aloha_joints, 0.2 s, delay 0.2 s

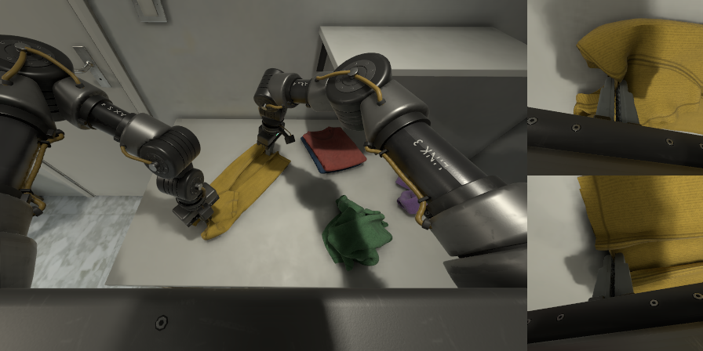R joints 94 -9 -127 50 -59 25 100, 636 -22 20, 4 4 -100, -83 56 -1, 2. L joints 98 22 -121 135 -64 -15 69, 357 177 23, 2 -1 -100, 77 -63 2, 4. Torso joints 670. Base. Head 0 54. Camera 123 1 575, 58 0 -81, 0 -100 0
[1.715, 0.377, -2.109, 2.360, -1.116, -0.259, 1.204, 0.04, 1.638, -0.161, -2.209, 0.874, -1.023, 0.439, 1.751, 0.02, 0.670, 0.000, 0.000, 0.000, 0.000, 0.951]

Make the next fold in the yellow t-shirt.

[1.712, 0.196, -2.077, 2.371, -1.130, -0.260, 1.624, 0.01, 1.615, -0.226, -2.246, 0.732, -1.003, 0.508, 1.490, 0.00, 0.667, 0.000, 0.000, 0.000, -0.001, 0.949]
